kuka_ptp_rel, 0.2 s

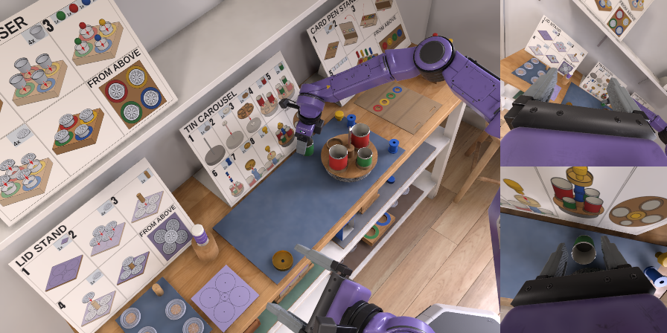R joints 104 52 46 68 91 65 3, 602 -458 57, 15 -3 -99, -20 -98 0, 63. L joints 152 77 57 130 69 41 55, 519 183 478, 83 -49 -26, -35 -83 44, 94. Torso joints 756. Camera 423 466 1173, 24 -57 -79, -97 -20 -15

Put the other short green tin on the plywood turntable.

R: PTP_REL {A1 -0.24, A2 -0.14, A3 0.06, A4 -0.29, A5 0.15, A6 -0.12, A7 -0.11}
L: PTP_REL {A1 0.03, A2 0.06, A3 0.00, A4 0.04, A5 0.01, A6 0.03, A7 -0.04}
